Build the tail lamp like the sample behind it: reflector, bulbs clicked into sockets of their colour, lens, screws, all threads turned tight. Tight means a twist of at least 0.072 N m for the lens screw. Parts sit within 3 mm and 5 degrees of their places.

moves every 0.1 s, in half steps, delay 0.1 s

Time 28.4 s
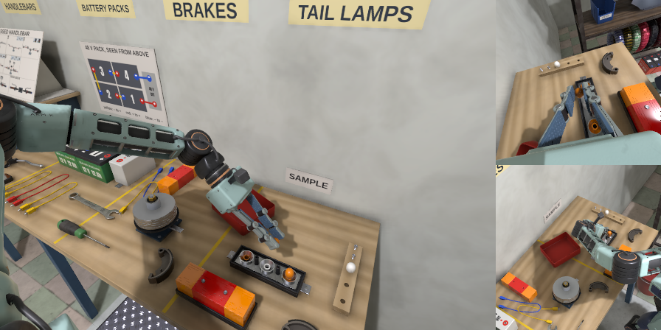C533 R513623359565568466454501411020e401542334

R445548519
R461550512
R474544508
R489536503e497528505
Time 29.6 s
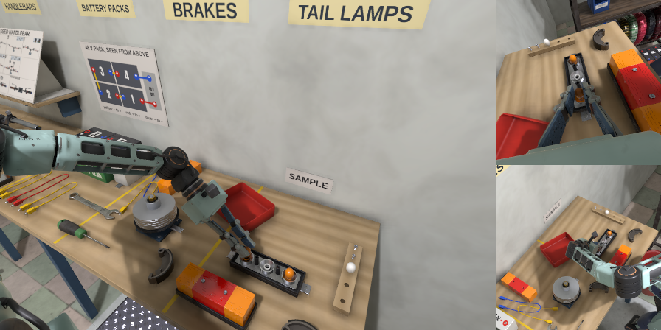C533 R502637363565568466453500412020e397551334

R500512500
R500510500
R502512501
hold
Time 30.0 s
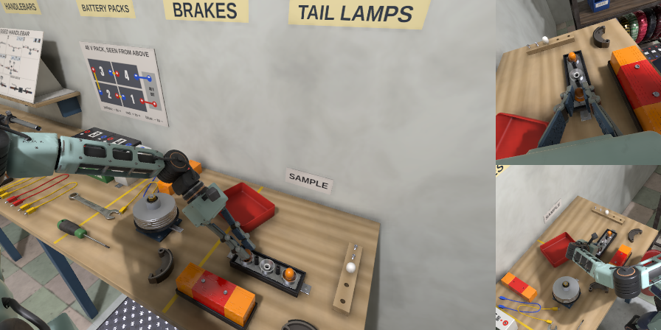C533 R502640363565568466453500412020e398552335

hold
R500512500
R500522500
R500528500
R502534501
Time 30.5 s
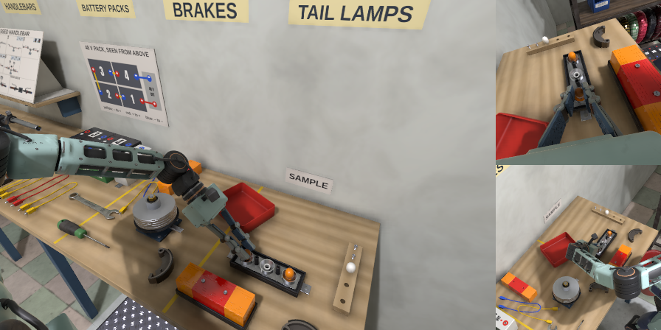C533 R501640363566567466453501412020e397553335

R502534501
R502534501502500504500
R503524499
R503514499
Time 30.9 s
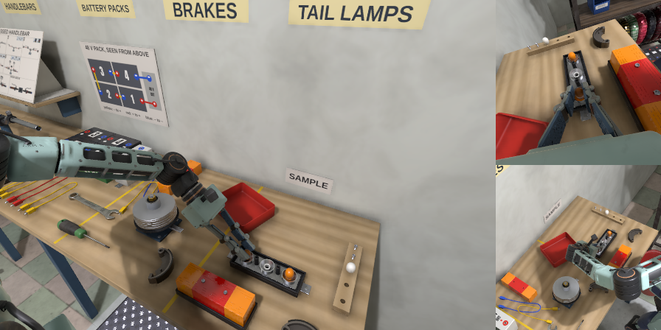C533 R501640363566566466453501412020e397554335

R502504501
R502498501
R502496501
hold
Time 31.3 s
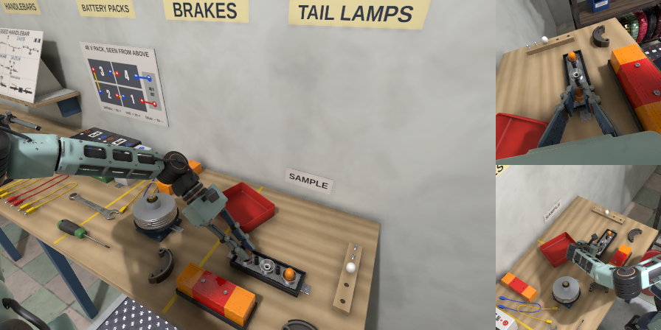C533 R501640363565568466453501412020e398552335

hold
R502496501500500500514
hold
hold
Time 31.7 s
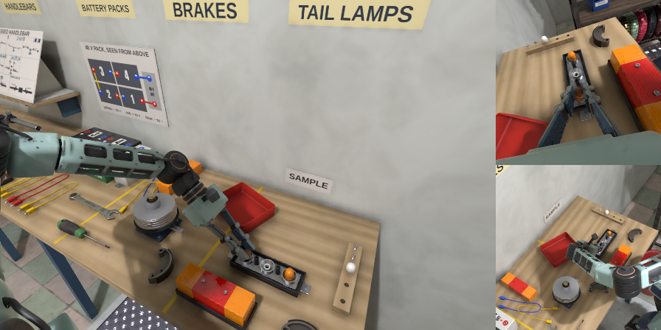C533 R502639363565568466453501412025e398551335

hold
R500492500
R501474498e495488493
R513460498e502482497
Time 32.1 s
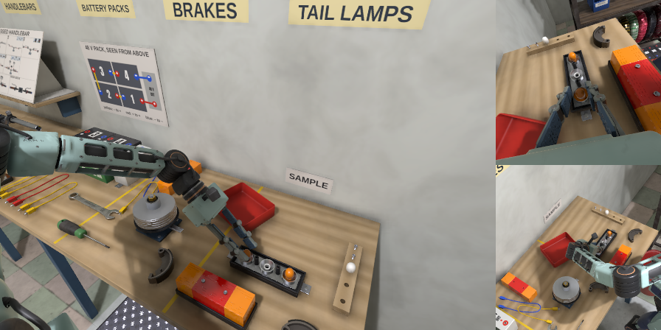C533 R502638363565568466453501412034e398550334

R532456496e514476503
R560464493e531478515
R581482487e547486527
R597494484e558496535
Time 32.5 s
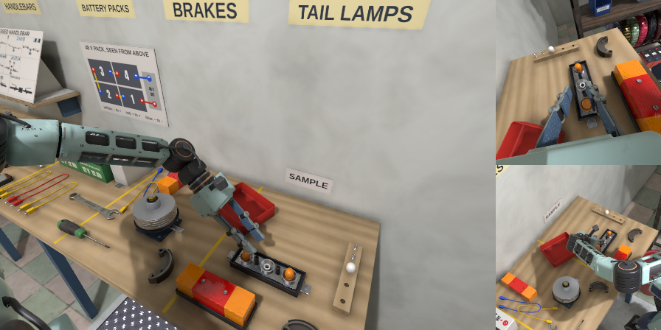C533 R511630362565568466453501412034e404546337

R603500485e566502538
R605500486498498499500e570502535
R603500485e573504533
R603500485e575504529
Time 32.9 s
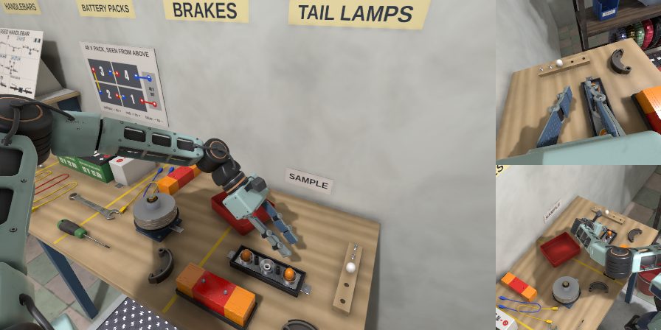C533 R533629359565568465453500412034e419546345

R603502485e577506526
R597502487
R590502487
R579510487
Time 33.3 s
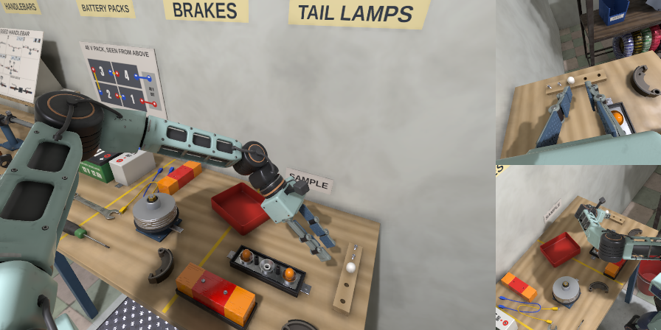C533 R555630355565568465453499412034e437547350

R563524490
R541534493
R519540499
R507538500e506530506
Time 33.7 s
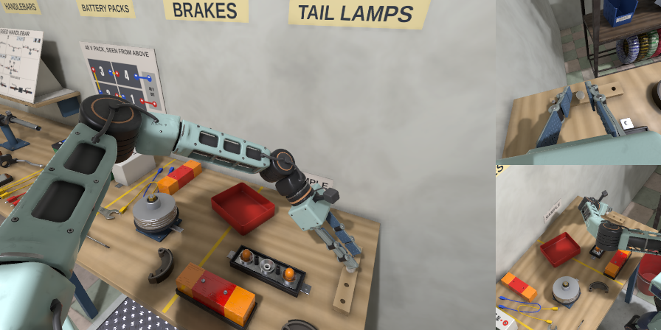C533 R567635354565568465453499412034e446551352

R503530499
R499518502
R497508501
hold
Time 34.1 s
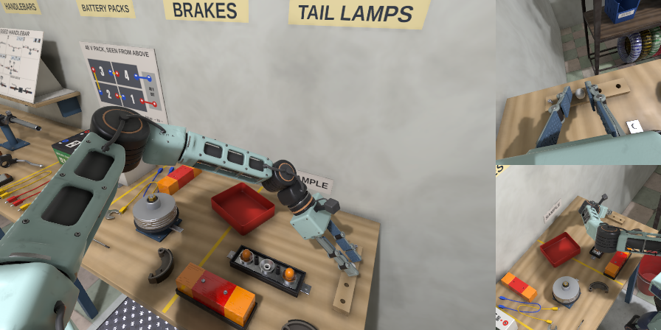C533 R567641354565567465453500412034e447555353

hold
hold
R500500500500500500466
hold
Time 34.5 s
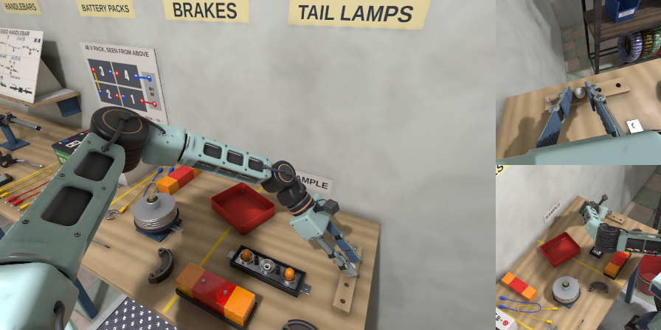C533 R567641354565568466453500412033e446555353

hold
hold
hold
hold
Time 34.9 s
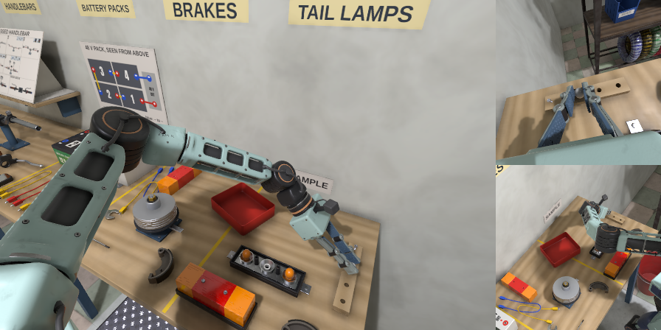C533 R567641353565567466453500412020e446555353

R497488501
R495470501
R481450501
R465434501
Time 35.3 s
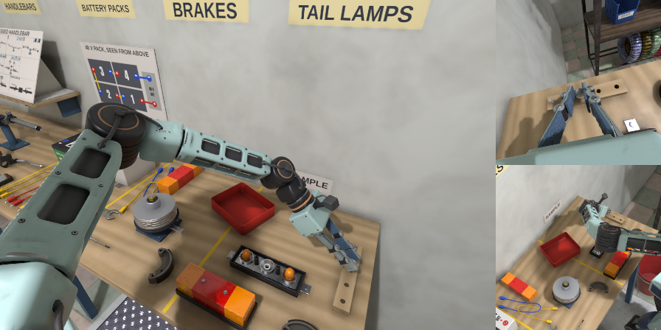C533 R566635354565568466454500411020e444550352

R441438503e440460484
R415456504e420472479
R398476506e410484476
R391492505e407494472
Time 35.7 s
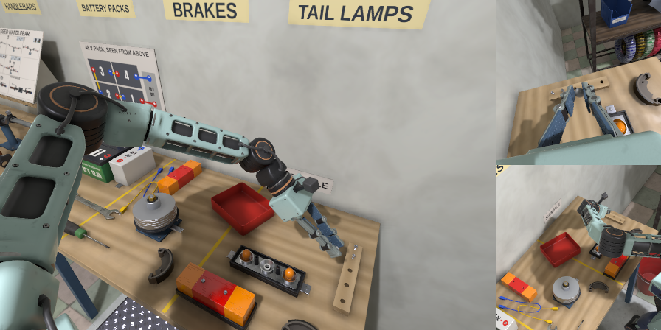C533 R548625355565568466454500411020e428542347

R393500506e411500470
R393502506e418500467
R402510506e428506468
R417524503e445514475
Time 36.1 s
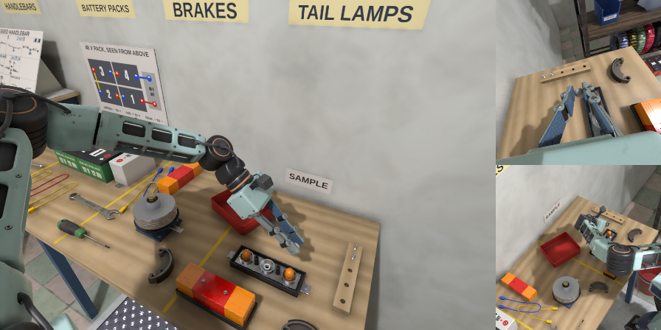C533 R526625356566567466454501411020e410543340

R436536503e461522484
R457542503
R476540502499500502500
R488534500
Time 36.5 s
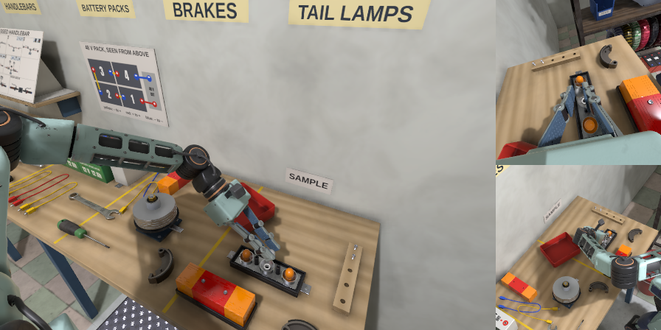C533 R516633356566567466454500411020e403547337

R497524498
R500510500
hold
hold
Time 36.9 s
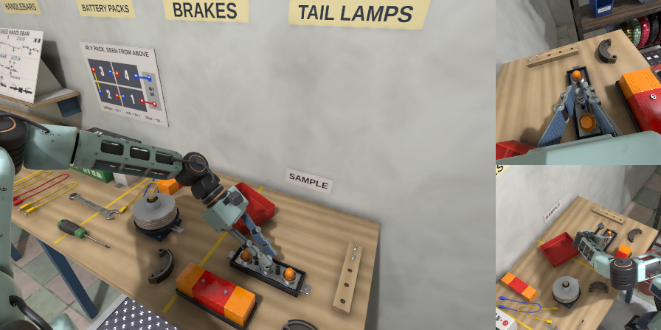C533 R515637356565568466453500411020e404549338

R500500500
R500504500
R498508499
R498510499
R498512499
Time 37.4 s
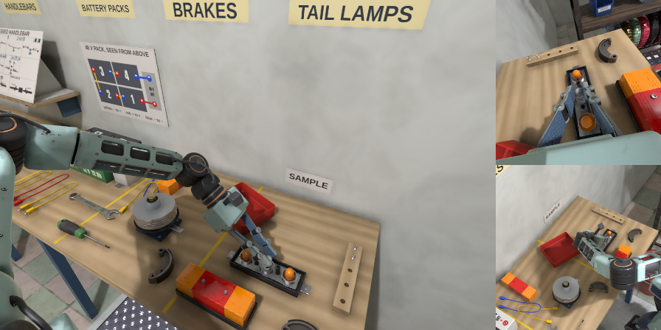C533 R515638356565568466453500411020e404549338

R500512500
R502510501
R500506500
R500506500
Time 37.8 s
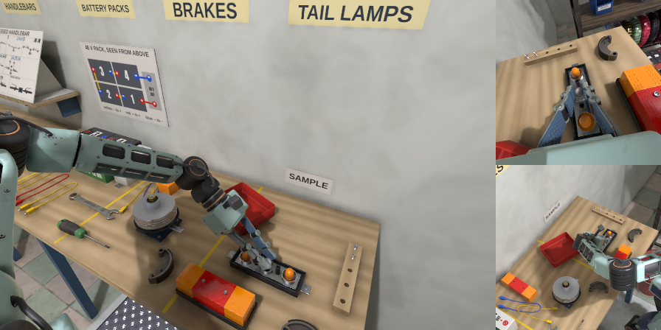C533 R515640356565568465453500411020e404550339

hold
hold
R500514500500500500500
R500522500
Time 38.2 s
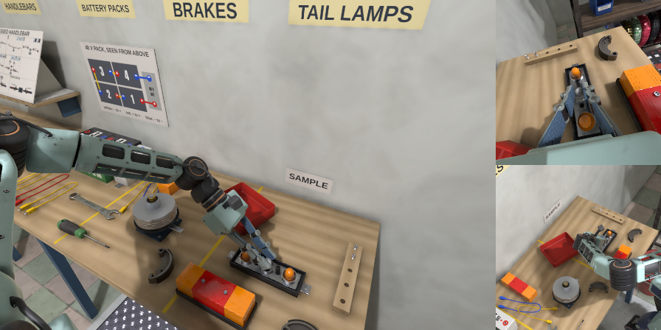C533 R515640356566567466454500411020e404551339

R500528500
R500534500
R502534501
R502532501e502516504
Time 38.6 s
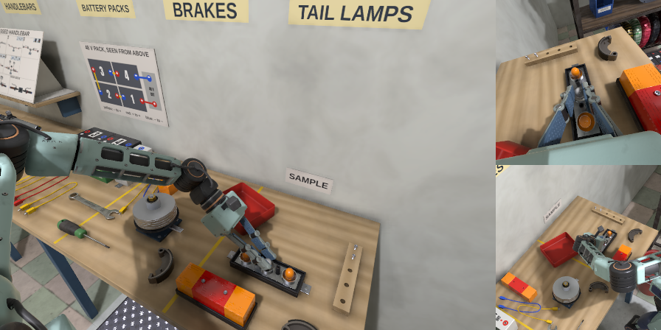C533 R515640356567566465453500411020e403552339

R502522501e503504502
R502512501e503496502
R502502501e504486500
R502496501
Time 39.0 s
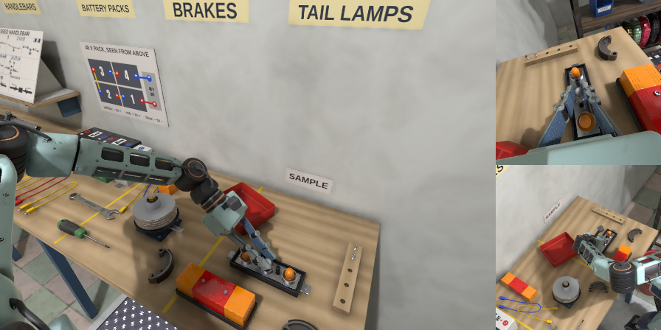C533 R515640356566567465453500411020e403552338

hold
hold
R502494501500500500540
R502494501500500500540
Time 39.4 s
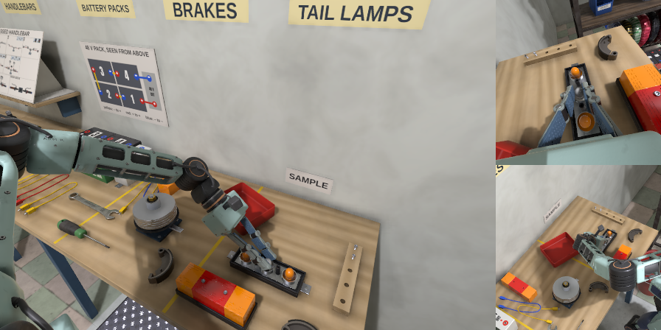C533 R515640356565567466453500412024e404551338

R500498500500500500540
R498502499500500500540
R498502499500500500533
hold
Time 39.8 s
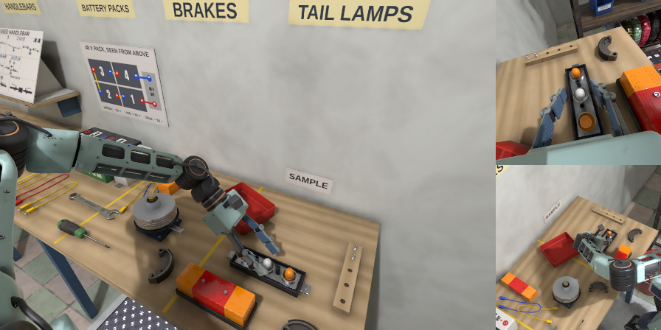C533 R515639356565568466453500412065e404551338

R500500500
hold
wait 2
R499496502
R498480503500498500500
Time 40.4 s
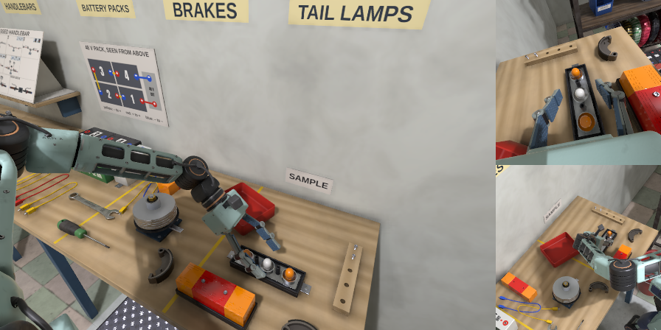C533 R515639356565568466453500412080e404550338

R492462509499496502500
R479452525500488507500
R463454545501480510500e487446474
R444468569501470514500e485450470
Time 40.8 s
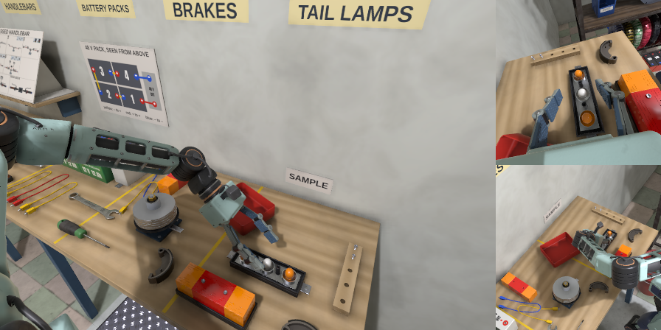C533 R512631360565570470459499409080e402541334

R430488591502462517500e488454472
R426500598503456515500e493458475
R423502599504454514500e495462476
R420502599505454512500e498468480
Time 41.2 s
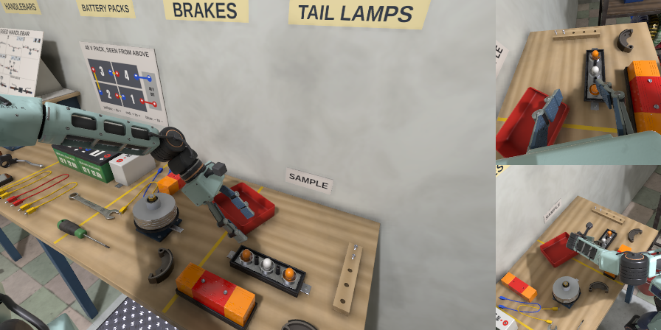C533 R497628379563577490488497401080e400532329

R423500599506454510500e498474483
R422500600507452508500e498480487
R423500599507452504500
R422500600507452500500
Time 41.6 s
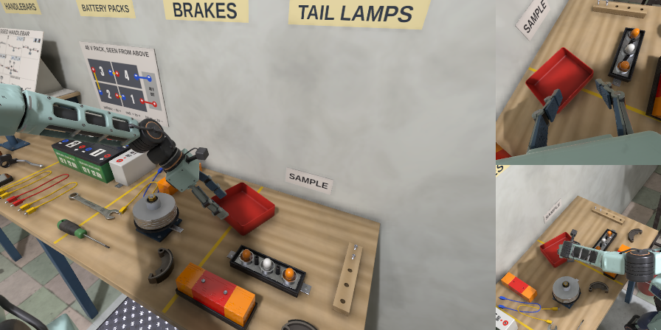C533 R479628401557581514523500403080e399528326

R423500599508454498500
R423500599509454496500
R423500599511454493500e492516502
R426500594510456490500e486526504
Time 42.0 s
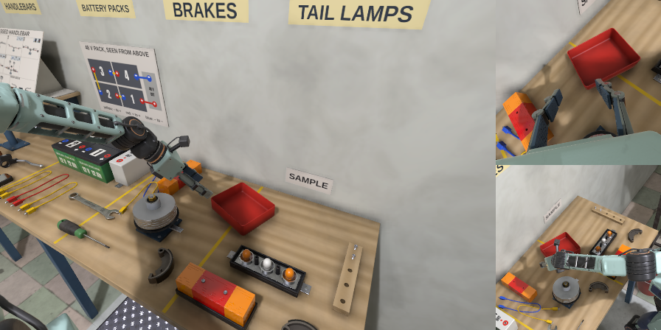C533 R462628422550578536554504416080e398529326

R429500588511458488500e487530506
R439500578511464488500
R447500569510470487500
R456498558509476489500
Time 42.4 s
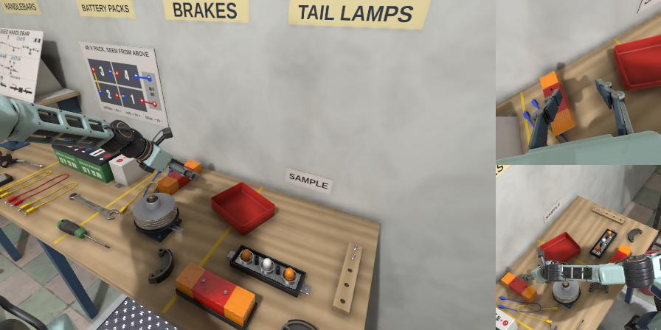C533 R448628440544571555576503435080e396536328

R463500548508478491500
R473502535507484492500
R482506524505490496500
R489504515
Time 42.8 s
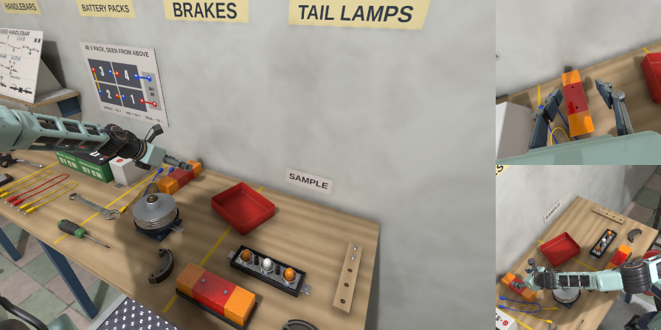C533 R440628450540565564585500447080e395542329

R500502504500498500500
hold
hold
R496514507501498498492
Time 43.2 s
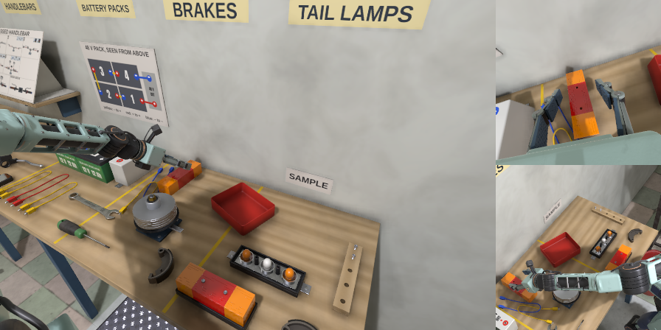C533 R439629451539565565585500448080e395542329

R495526513
R498534512
R499534506
R499534502
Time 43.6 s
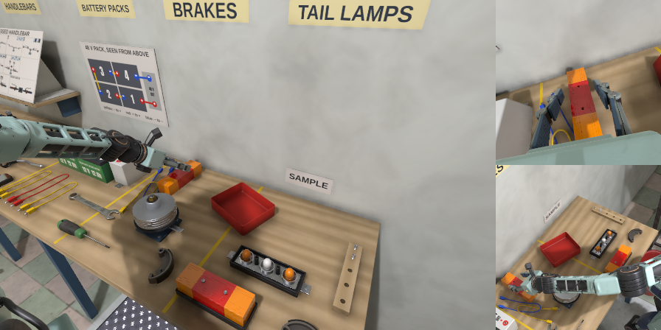C533 R439634453540564566586500449072e395548332

R500530500
R500524500
R498516499
R498508499
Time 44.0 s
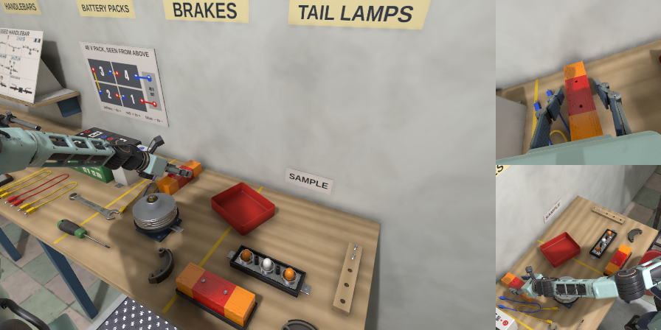C533 R439640453539564566586500449072e395552332

R500504500
hold
hold
R500500500500500500480
hold
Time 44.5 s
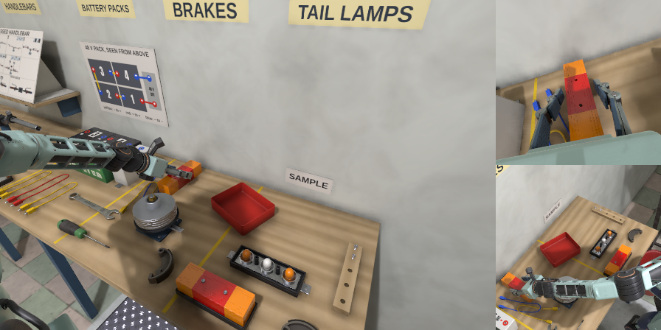C533 R439641453539564566586500449072e395552332

hold
hold
hold
hold
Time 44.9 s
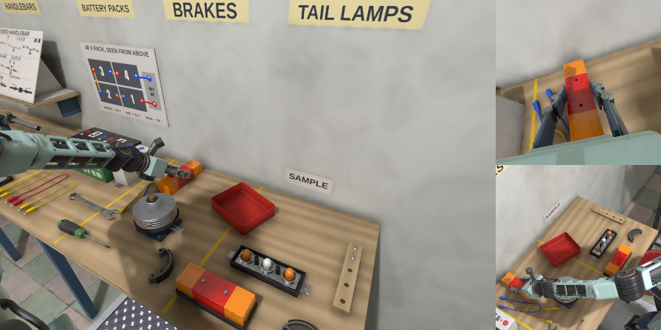C533 R439641453539564566586500449055e395552332

R501496498500500500497
R502478497500502500500
R507456492500504500500
R519436483500510500497e493462484
R535428471500518500500e490460478
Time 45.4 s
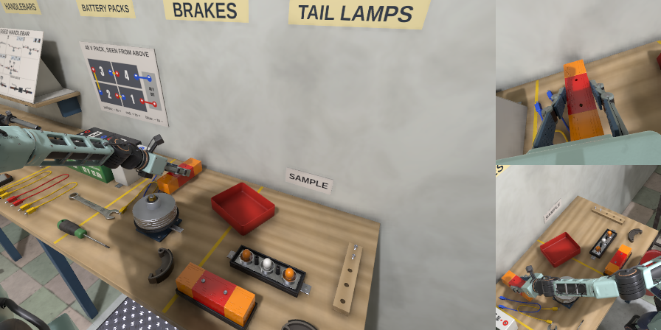C533 R440635452541564565585500447055e394546330

R550436457500526500500e486468476
R564454444500532500500e484482479
R573474436500538500500e483500486
R574490434500540500500
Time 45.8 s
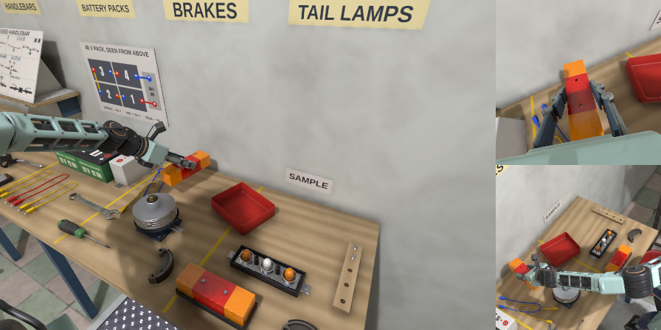C533 R452623442553564556573500431055e391541326

R575500433498542499500
R574502434498540499500
R574502434499540497500e499520506
R575500433501540498500e501522510
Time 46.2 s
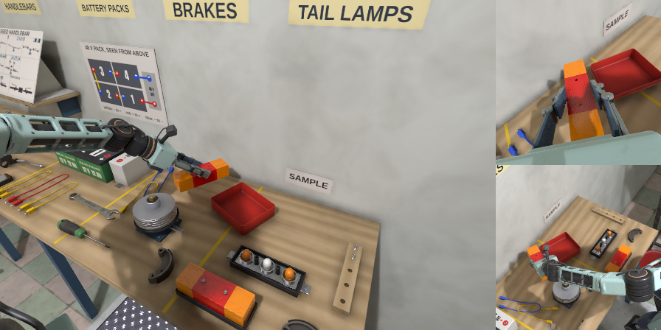C533 R468622428567564537549500413055e390544326

R574500434500540500500e506520513
R575500433500540500500e514518520
R574500434498540499500e519514520
R573500433498540499500e526512527
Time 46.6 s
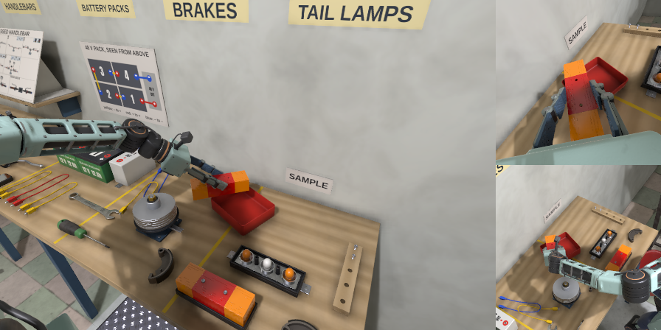C533 R484622413575564516521500402055e393548329

R573500433500540500500e528514528
R573500433500538500500e531510527
R573500433498538499500e538510531
R572500435498538499500e545512535
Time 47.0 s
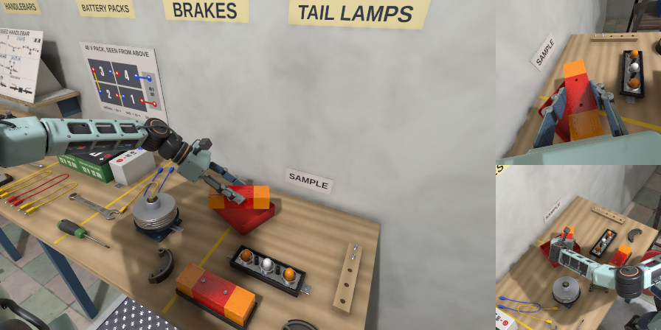C533 R500622399576564494492500400055e400550335

R567500439500536500500e544512532
R562500443500534500500e547512531
R553500452500530500500e543506525
R546500460500524500500e538508522
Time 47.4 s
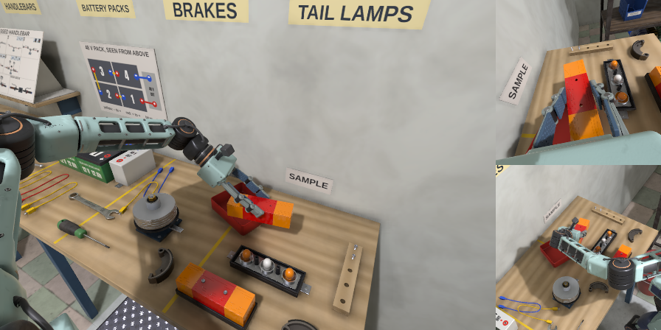C533 R514622386572564474466500406055e409552342

R534504469500518500500
R526508475498514499500
R514508487
R505502496500502500500
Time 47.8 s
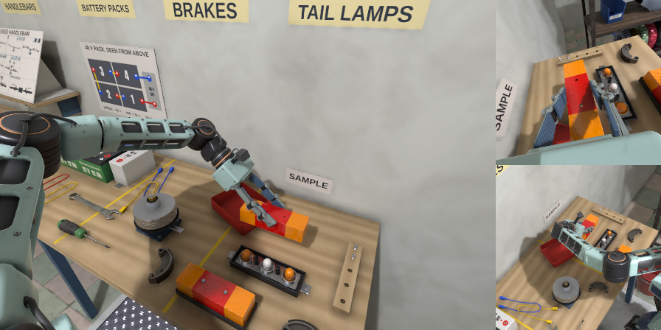C533 R521624379568564464454499411055e414554345

hold
hold
R493502484499500502500
R489504464
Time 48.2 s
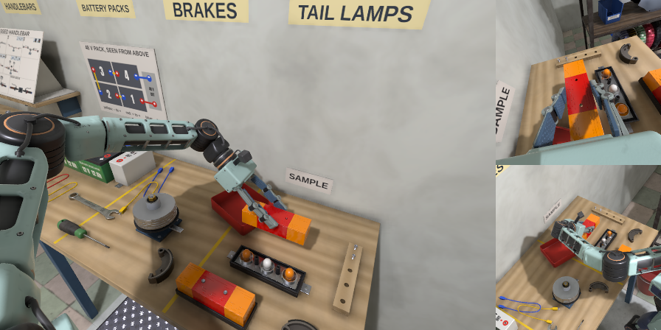C533 R522624379568564464454499411055e414553344

R483506444498500503500
R482508435495500504500e466482478
R481508432494502506500e470486480
R483508437495502504500
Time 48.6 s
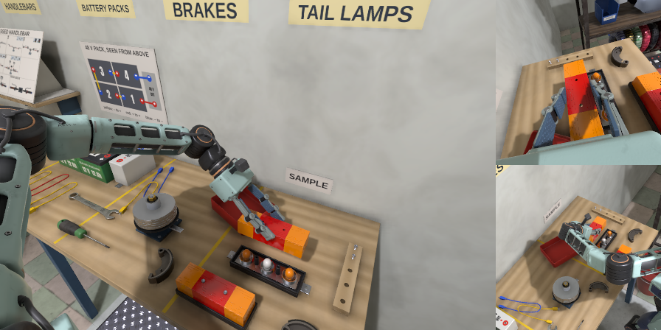C533 R518625367566565463454496411055e407549340

R485512450495500504500
R488520461
R493526480497502501500
R498532492
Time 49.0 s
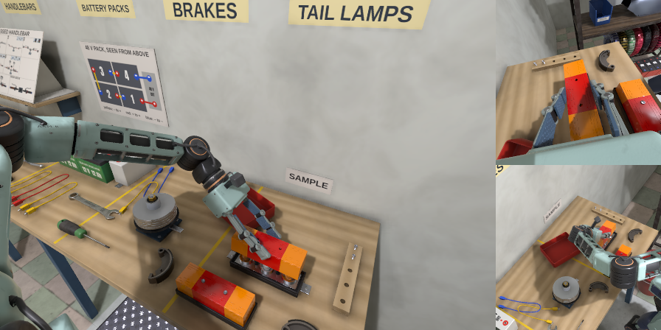C533 R515629356564566461454493412055e404548338

R500530500
R502520501
R500514500
R500512500
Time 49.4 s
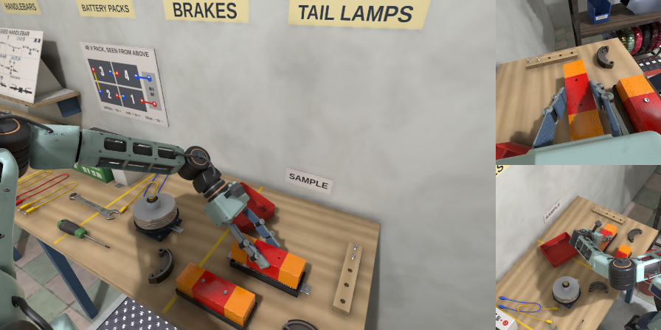C533 R515634356564566460453493412055e405551339

R503508502
R506504501
R504504500504500498500e492512498
R501504498506500494500e483514493
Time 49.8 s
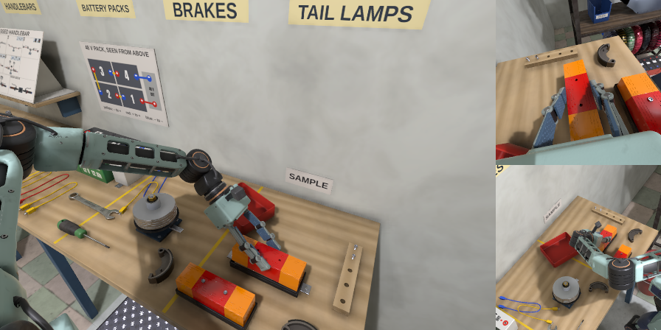C533 R516636356564566460453493412055e405552339

R499506497507500492500e480516491
R498508496508500493500
R498508496
R497508498501500498500
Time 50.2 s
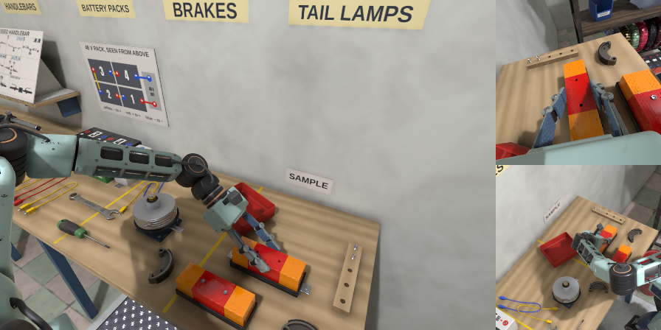C533 R515637356567565464453500412055e401555338

R498506499
R498506499
hold
hold
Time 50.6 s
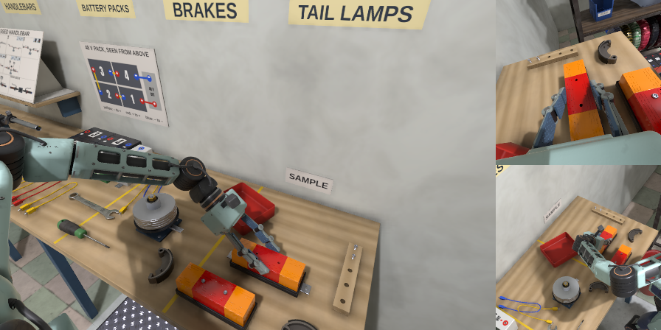C533 R515638356568564465453501412055e400555337

R500506500499500502515
hold
hold
hold
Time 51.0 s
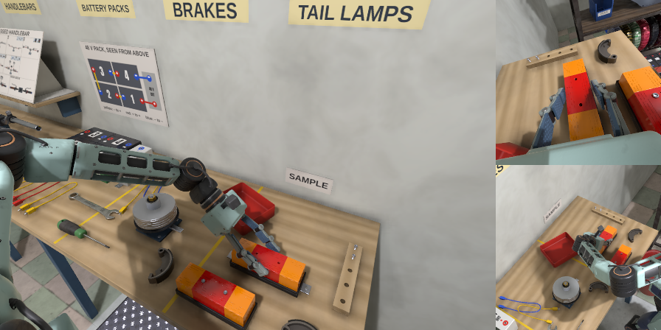C533 R515639356568564464453500412070e401556338

hold
hold
R500488500
R500470500
R507458500501500503500
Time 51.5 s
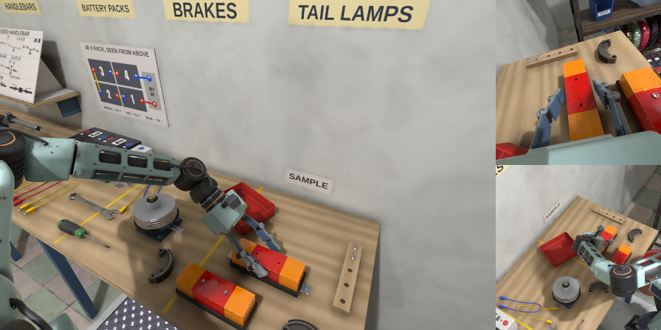C533 R515637356568565464453500412070e401553337

R520454502502500508500
R542462503504498516500
R562478505509496524500
R574490508511494529500e610418521
